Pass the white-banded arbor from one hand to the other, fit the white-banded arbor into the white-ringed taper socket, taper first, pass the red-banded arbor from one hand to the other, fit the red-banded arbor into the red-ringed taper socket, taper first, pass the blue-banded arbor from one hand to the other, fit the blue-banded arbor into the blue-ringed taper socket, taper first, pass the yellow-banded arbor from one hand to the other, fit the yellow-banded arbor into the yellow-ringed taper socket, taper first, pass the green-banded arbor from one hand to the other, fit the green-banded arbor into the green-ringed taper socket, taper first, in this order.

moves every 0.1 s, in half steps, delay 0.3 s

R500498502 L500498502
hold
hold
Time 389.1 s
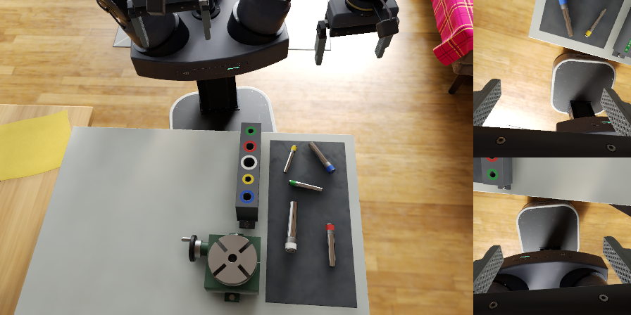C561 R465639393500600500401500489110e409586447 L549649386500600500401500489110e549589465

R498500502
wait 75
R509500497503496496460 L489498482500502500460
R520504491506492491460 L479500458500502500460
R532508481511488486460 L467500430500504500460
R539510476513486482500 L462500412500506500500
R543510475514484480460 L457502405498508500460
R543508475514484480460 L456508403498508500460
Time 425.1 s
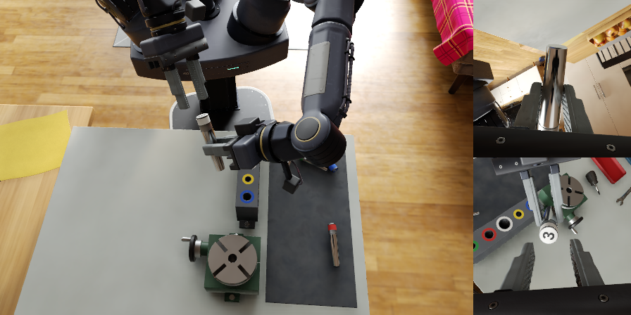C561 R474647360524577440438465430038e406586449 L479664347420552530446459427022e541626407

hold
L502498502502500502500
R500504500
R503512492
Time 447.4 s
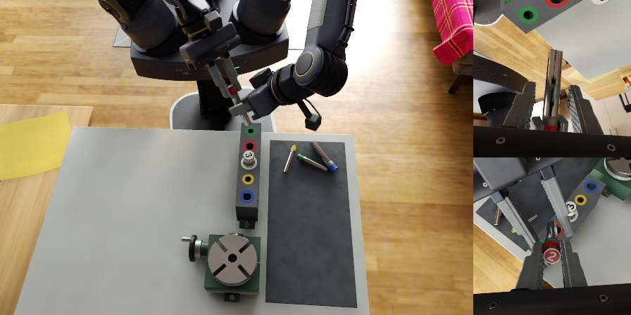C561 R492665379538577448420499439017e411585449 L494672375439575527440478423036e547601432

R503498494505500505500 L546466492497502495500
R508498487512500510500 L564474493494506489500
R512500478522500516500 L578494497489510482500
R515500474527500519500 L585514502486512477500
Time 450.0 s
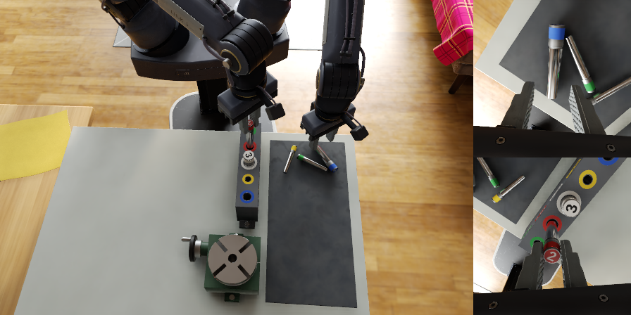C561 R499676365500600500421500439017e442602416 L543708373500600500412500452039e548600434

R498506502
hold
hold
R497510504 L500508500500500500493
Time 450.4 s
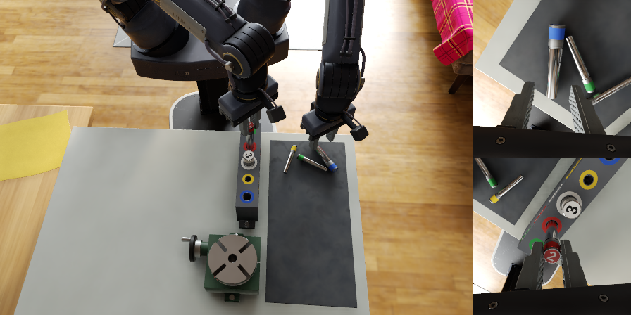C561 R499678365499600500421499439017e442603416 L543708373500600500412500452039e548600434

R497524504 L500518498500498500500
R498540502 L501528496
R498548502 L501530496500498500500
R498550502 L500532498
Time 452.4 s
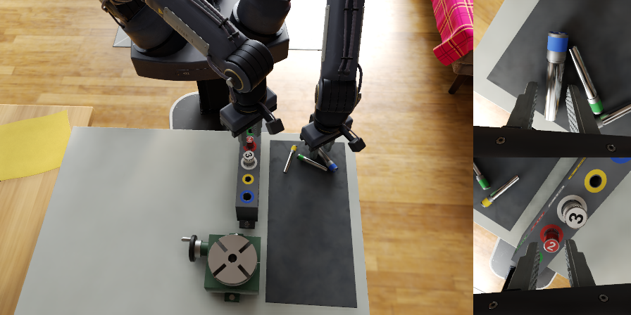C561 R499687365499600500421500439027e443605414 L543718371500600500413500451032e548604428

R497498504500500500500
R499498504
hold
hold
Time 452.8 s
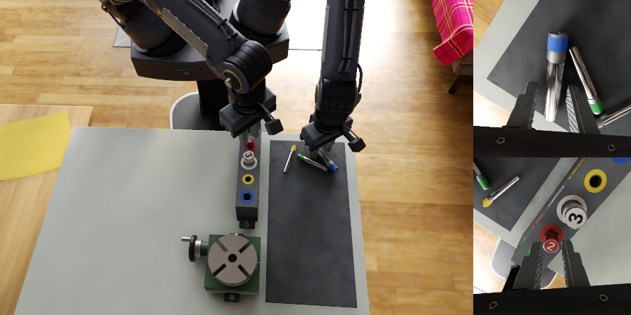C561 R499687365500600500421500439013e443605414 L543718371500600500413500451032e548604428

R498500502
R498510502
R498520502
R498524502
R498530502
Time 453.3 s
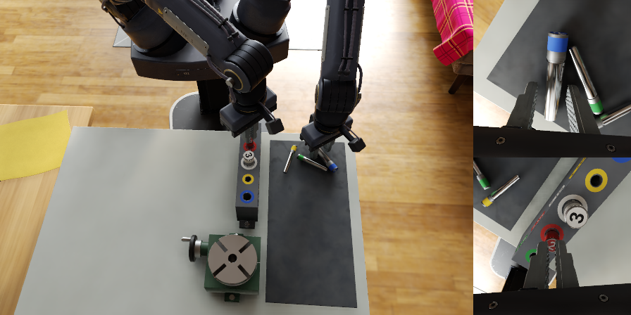C561 R499687365500600500421500439007e443605414 L543718371500600500413500451032e548604428

hold
R498532502
hold
hold
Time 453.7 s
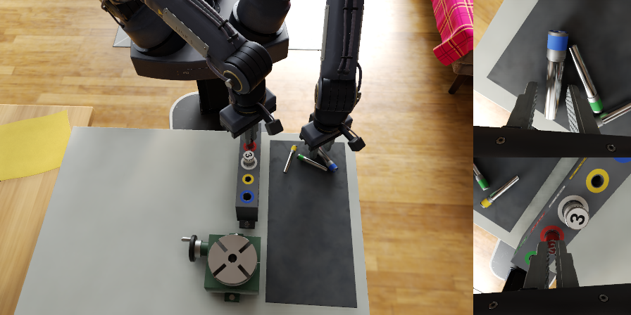C561 R499688365500600500421500439007e443605414 L543717372500600500413500451032e548604428

hold
hold
L500498498
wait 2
L500500500
hold
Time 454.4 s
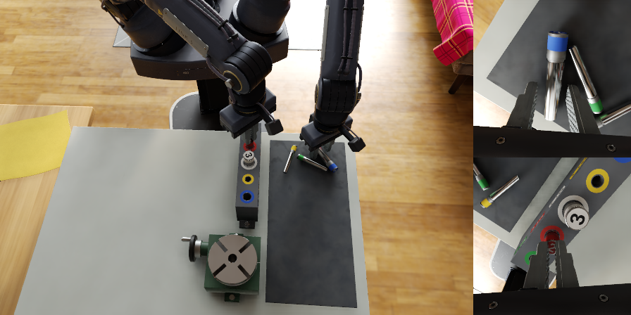C561 R499688365500600500421500439007e443605414 L543717371500600500413500451032e548605428

R498528502
R498512502
R498494502502500500520
R498490502
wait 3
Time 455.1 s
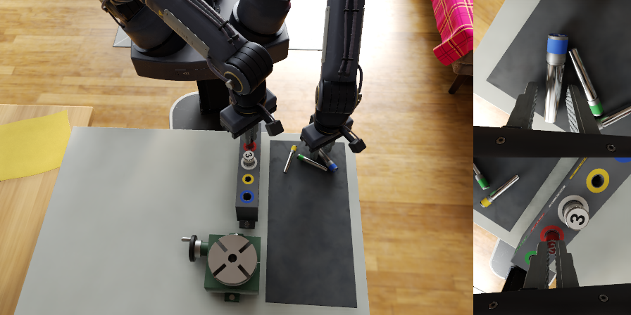C561 R499688365500600501421500438007e443605414 L543718371500600500413500451032e548605428

hold
R498500502
R498510502
R498520502
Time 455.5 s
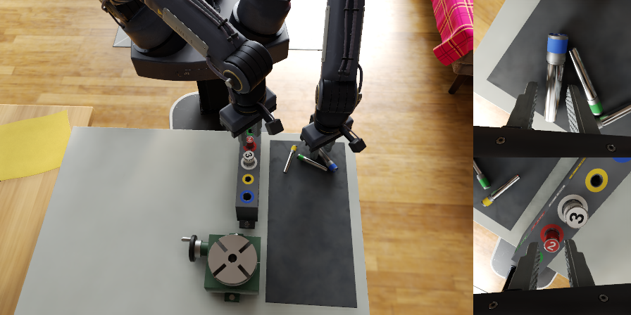C561 R499687365500600501421500438027e443605414 L543717371500600500413500451032e548605428

R500520502
R500510500
R498504502
R498500502
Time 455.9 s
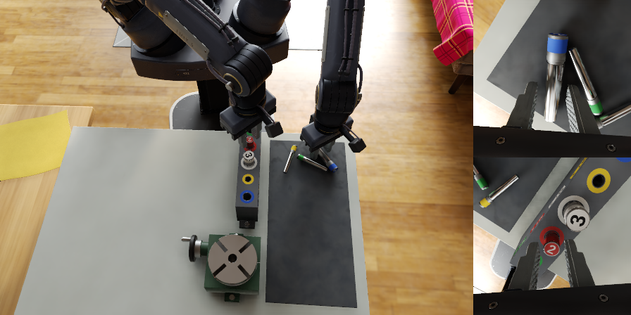C561 R499690365500600501421500439027e443605414 L543718371500600500413500451032e548605428

hold
R498498502500500500486
hold
hold
hold
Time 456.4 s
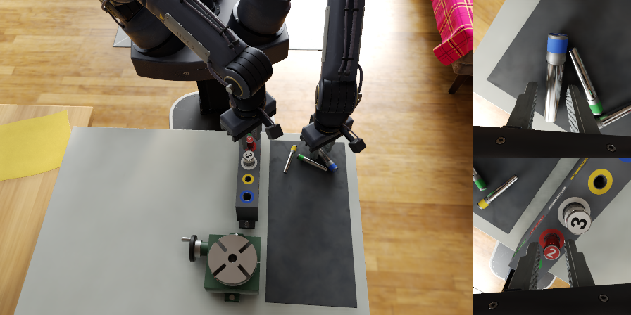C561 R499691365500600501421500439027e444606413 L543718371500600500413500451032e548605428

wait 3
R498496502498500500494
R498494502
hold
hold
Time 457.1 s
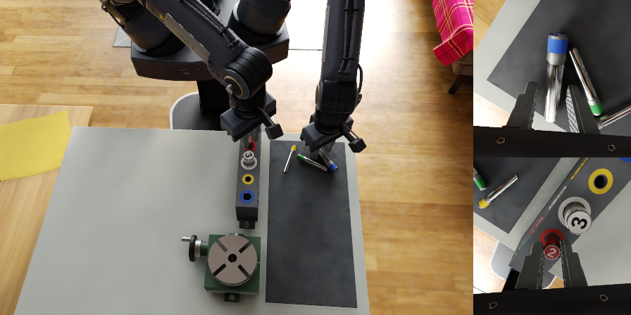C561 R499691365500600501421501438017e444606413 L543718371500600500413500451032e548605428

hold
R498498502
hold
hold
hold
R498498502500500500511 L500498502500500500469
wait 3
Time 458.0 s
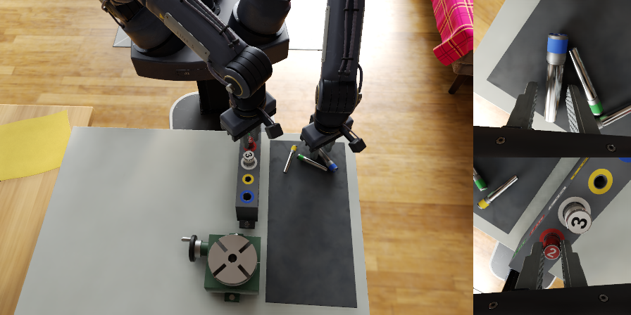C561 R499691365500600500421500438017e444605413 L543718371500600500413500451032e548605428

hold
hold
hold
hold
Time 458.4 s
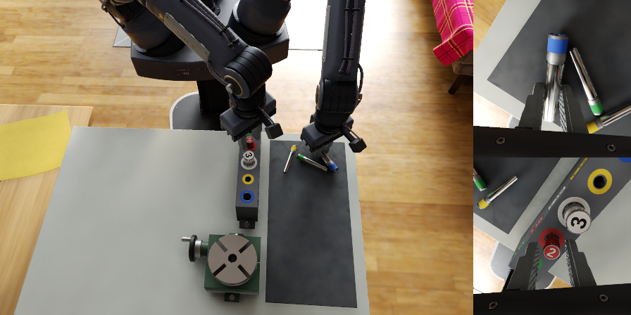C561 R499691365500600500421500438028e444605413 L543717371500600500413500451016e548605428

hold
hold
L498498502
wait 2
R498484502 L497484504
R498468502500500500503 L495466503498500500500
R498452500502502498500 L492444499492504497500
R492448497505502495500 L489432496489510492500
R484450489510504490500 L483428493482516487500
R476456484513506484500 L477432492476520484500
R473458479518508481500 L471432489473524481500
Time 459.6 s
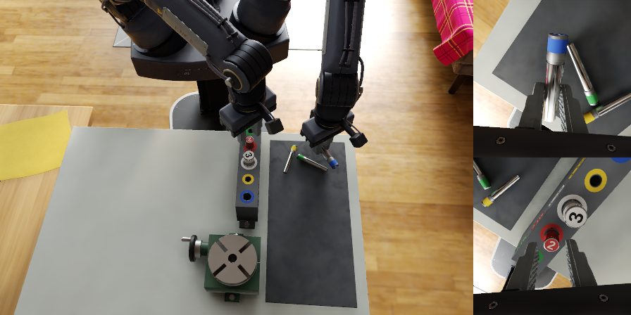C561 R499686365500600501421501439031e443604414 L543712371501600498413500452016e548602432

R473458479518508479500 L467434488473524481500
R473458479518510477500 L464438488473524481500
R473458479518508477500 L458440487473522481500
R473458477520508479500 L452446486473522481500
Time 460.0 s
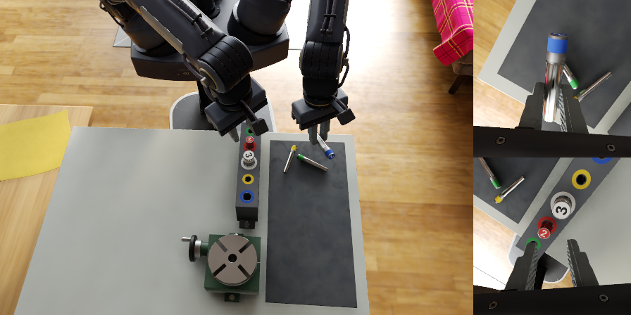C561 R496676361511599510419514443031e436604412 L539697369510598482407503464016e544594442

R474458475520508479500 L446450485473524481500
R476460476520508479500 L442456484474524483500
R478460476520508479500 L438460485472524483500
R482462473518508479500 L436468485473524481500
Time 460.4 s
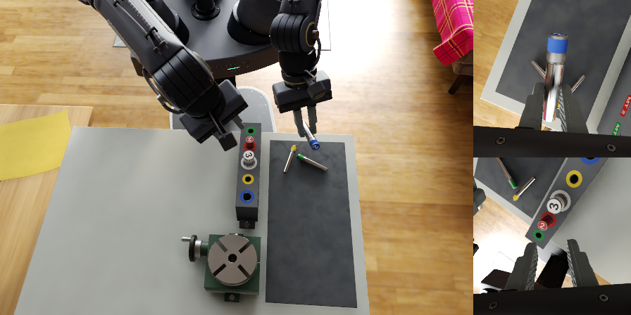C561 R490667356527594522420535451031e429607408 L530685366518590461403511479016e540589451

R488468474516508480500 L434476485473522481500
R493480481513506486500 L430480484473524481500
R498492489507504493500 L430484484473524481500
R502496498 L432488484472524483500
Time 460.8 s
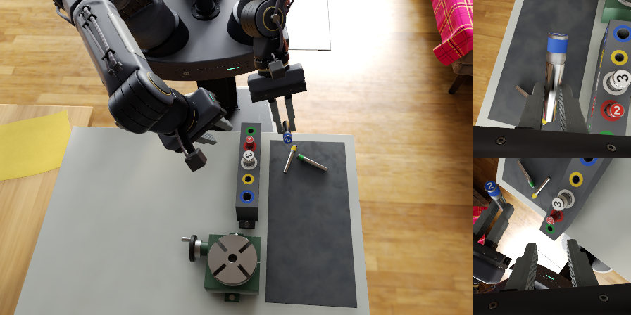C561 R486659351542585532424552462031e425613402 L518677363521578441402521493016e535587455

L431490486472522483500
L441492490478518486500
R500500502 L457494493484514489500
L478496496
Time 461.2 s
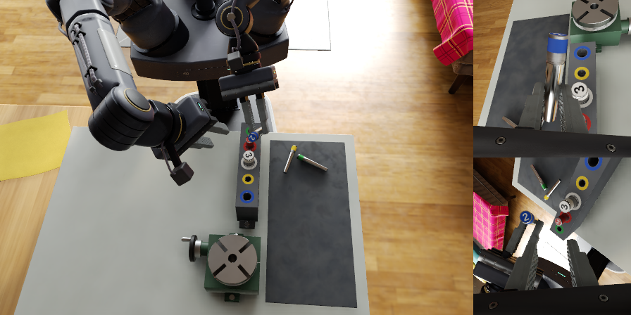C561 R485656347549580536427560467031e425617398 L503674359519563424406533504016e526587452

hold
L500496502
hold
L500498502498502500500
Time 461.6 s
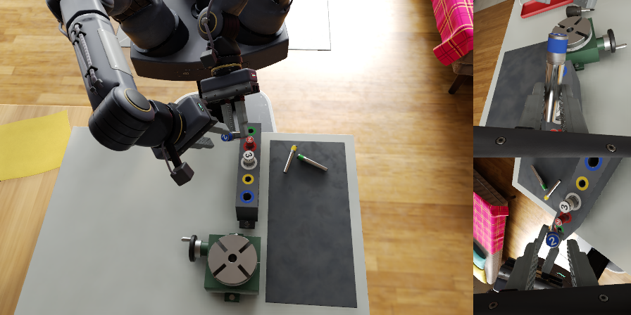C561 R485656347549580536427560467031e425617398 L494674357515552416409541509016e520587449

R505506507
R510516514 L502498502
R515526519
R516532523
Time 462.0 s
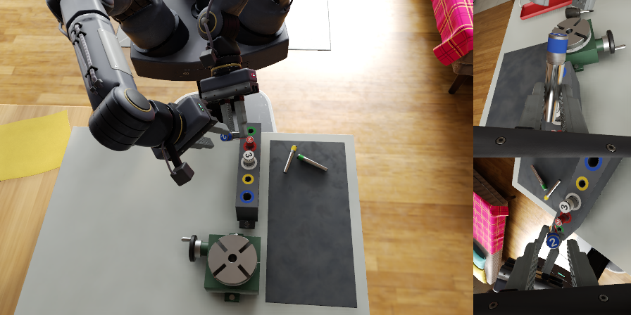C561 R485657347549580536427560467031e425617398 L494674357514551415410541510016e520587449

R515528521500498498500
R512520514
R507510507500500500500
hold
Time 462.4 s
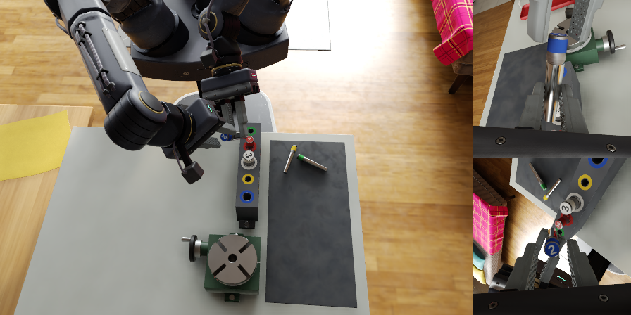C561 R488663351549580536427560467031e424615400 L494674357514551415409541510016e520587449

R499498504
R499498504500500500468
hold
R500500502
hold
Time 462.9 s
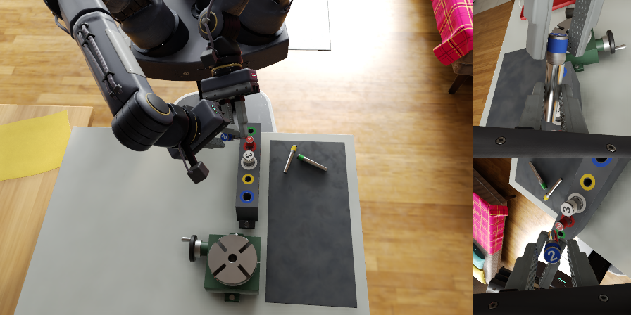C561 R489665352549579536427560467031e423615400 L494674357514551415409541510016e520587449

hold
hold
hold
hold
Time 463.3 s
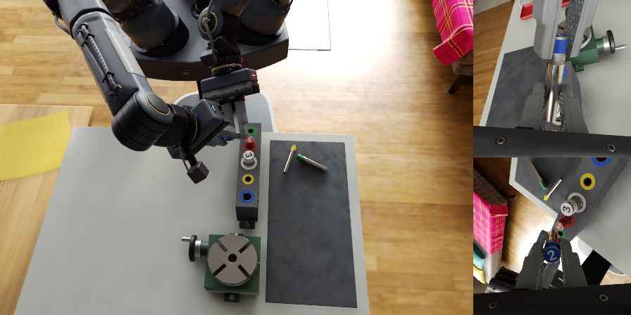C561 R489665352549579536427560467017e423615400 L494674357514551415409541510016e520587449

L500498502500500500520
hold
hold
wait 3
L498494510
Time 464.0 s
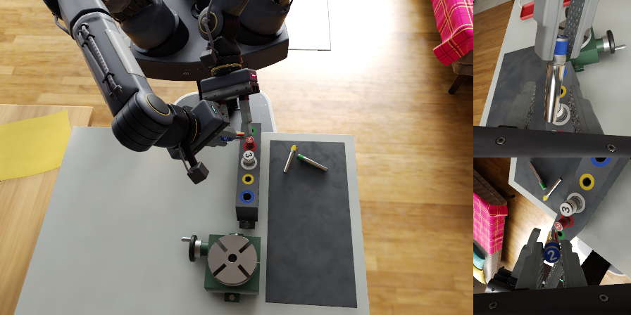C561 R489665352549579536427560467017e423615400 L494674356514551415409541510036e520587449

L498486524
R502496500498500500500 L500480536504500501496
R502498498495500503500 L509476540510500502500
R506498489490500509500 L527486531518500503500
R512498480484500513500 L548502516528500503500
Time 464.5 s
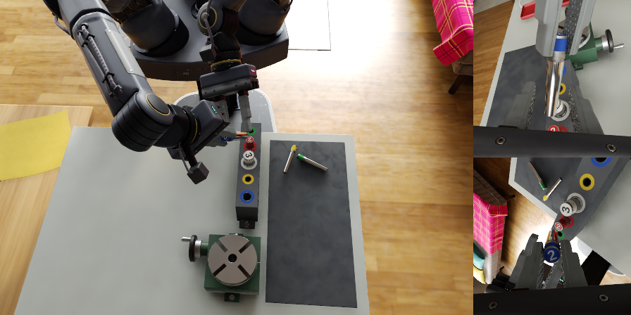C561 R489665352549579536427560467017e423615400 L494672359514551415409541510036e521587451

R517500472479500517500 L558516504534500504500
R515500470476500520500 L559524500535502506500
R516500468474500520500 L555532501535502506500
R514500468474500520500 L550540503535502506500
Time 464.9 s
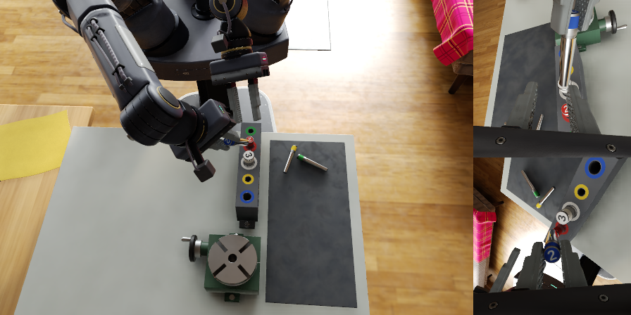C561 R491665349543586529423551462017e427615400 L500671364513564424409538516032e529585458

R514502468474500520500 L542546505535502506500
R513504470474500520500 L540550505536502504500
R513508472475500518500 L533554508536504504500
R511512473475500518500 L529558507535504506500
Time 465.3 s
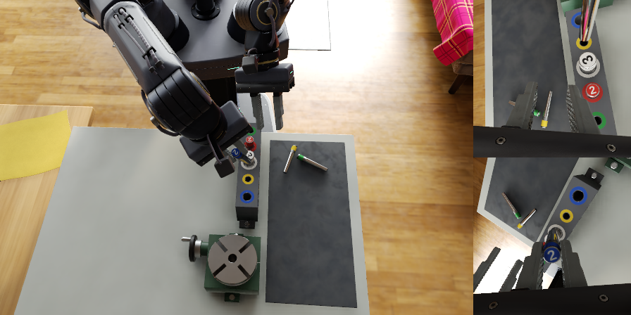C561 R494665342529595513417532454017e436615401 L512678364509582443407528525032e536587457

R508516477477500518500 L523560508534502506500
R503522484479500517500 L521562508536502504500
R499528492486500512500 L519560509534502504500
R498526498493500507500 L517560509535502506500
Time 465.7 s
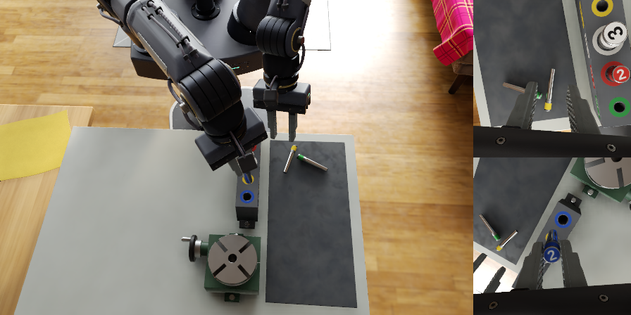C561 R497668335516599495414511450017e444616403 L519690365505594466407517533032e539590448

R498522502 L513552508530500505500
R497516504498500500500 L509540506524500504500
R497510504 L505526505516500501500
L501510504
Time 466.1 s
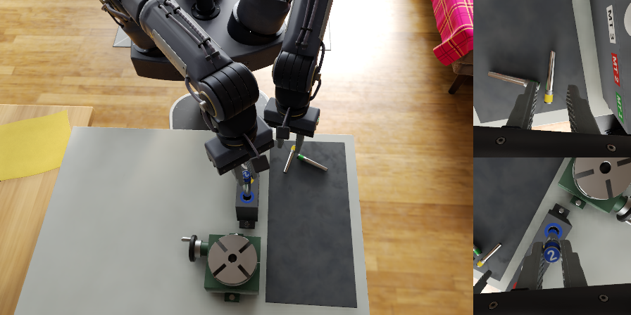C561 R498674333508599486413500450017e447615405 L523703366501600491407504537032e542598434

hold
hold
hold
R498500502
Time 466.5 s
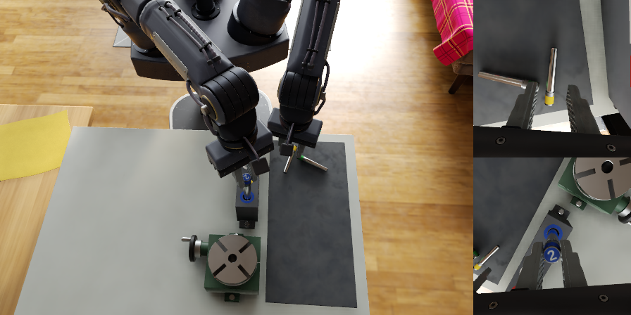C561 R498676333508599486413500450017e447615405 L524708367500600500407500537032e542602428

R498502502
R497504504
R497506504
R498506502500500500500
R498508502
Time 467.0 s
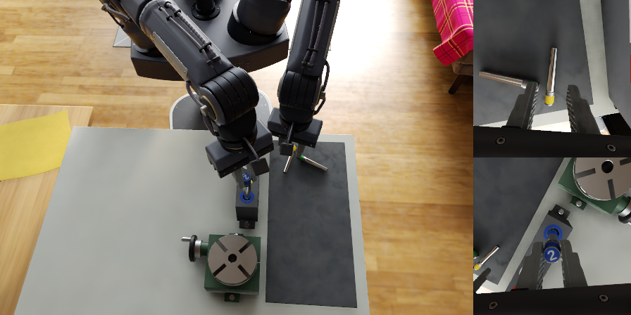C561 R498676333508599486413500450017e447615405 L524708367500600500407500537032e542602428

R500506502
hold
hold
hold
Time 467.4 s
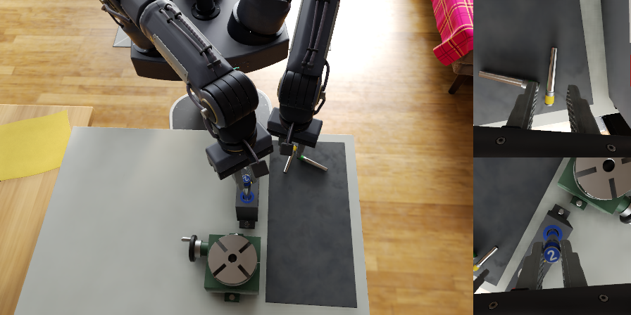C561 R497678333508599486413500450017e447615405 L524708367500600500407500537032e542602428

hold
R497510504 L498508500
R497524504 L497518495
R498540502 L495528493500502500500
R498548502 L495532491
R498550502 L495530493
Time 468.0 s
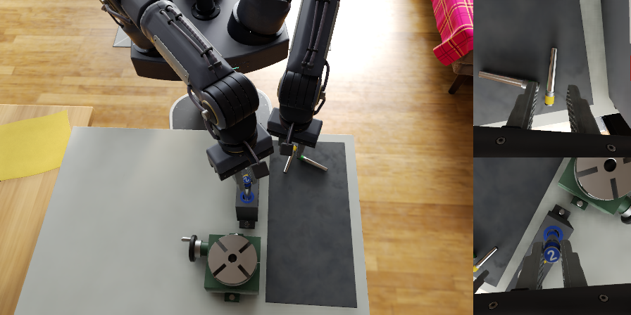C561 R498679333508599486413500450017e447615405 L524708367500600500407500537032e542603427

R500540502 L497526493
R500524502 L496518497
R500514502500500500510 L498510500
L498502500
